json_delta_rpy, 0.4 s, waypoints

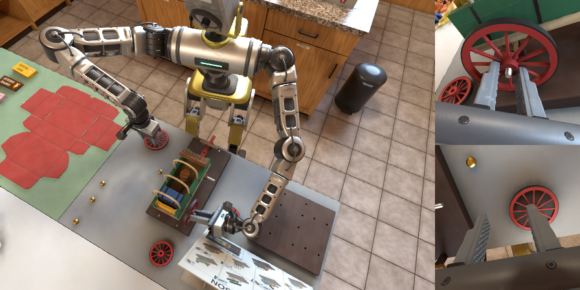R 320 -199 133, 0 0 -100, -24 -97 0, 46. L 549 45 68, -4 -96 -28, -79 20 -58, 21. Base. Camera 721 146 953, -47 -9 -88, -22 97 2

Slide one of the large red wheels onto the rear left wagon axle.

{"right": {"position": {"x": 0.1, "y": 0.0, "z": -0.1}}, "left": {"position": {"x": -1.1, "y": -3.2, "z": 0.1}, "grip": 0.10}, "base": {"forward": 0.0, "left": 0.1, "turn_left": 0.0}}
